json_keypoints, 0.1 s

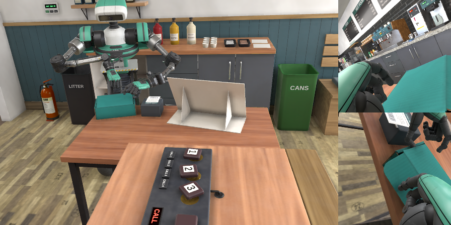R 391 -3 86, -7 -5 -100, 88 47 -9, 73, tips 15 -13 123, 14 107 123, 6 44 74, -9 40 66, -21 39 60. L 574 81 104, 9 -64 -76, -42 67 -61, 37, tips 15 -13 114, 15 -86 119, 6 -44 74, -10 -40 66, -22 -39 59. Base. Camera 2357 170 814, -90 8 -43, 11 99 -5
{"right": {"points": [400.1, 2.7, 205.5, 350.5, -24.8, 90.0, 432.2, 19.1, 81.9], "thumb": [15.0, -12.5, 122.9], "index": [14.1, 107.3, 122.7], "middle": [6.1, 43.8, 74.3], "ring": [-9.5, 40.2, 66.1], "little": [-20.7, 39.0, 59.6]}, "left": {"points": [563.2, 158.1, 195.3, 561.7, 100.0, 86.5, 585.7, 62.0, 121.3], "thumb": [14.5, -13.3, 114.4], "index": [15.4, -86.3, 119.1], "middle": [6.1, -43.9, 74.5], "ring": [-9.7, -40.1, 66.5], "little": [-21.7, -39.2, 59.3]}, "base": [0.0, 0.0, 0.000]}

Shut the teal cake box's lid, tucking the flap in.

{"right": {"points": [406.1, 2.8, 171.7, 355.3, -24.9, 56.9, 436.1, 18.3, 47.7], "thumb": [15.2, -12.1, 122.8], "index": [15.0, 105.8, 123.3], "middle": [6.1, 44.1, 74.5], "ring": [-9.5, 40.1, 66.1], "little": [-20.9, 39.8, 59.4]}, "left": {"points": [566.9, 158.0, 178.3, 562.8, 102.8, 66.1, 592.3, 56.2, 110.1], "thumb": [6.1, 0.6, 114.4], "middle": [6.0, -44.0, 75.0], "ring": [-9.7, -40.8, 66.0], "little": [-21.5, -39.2, 59.3]}, "base": [0.0, -0.1, 0.000]}
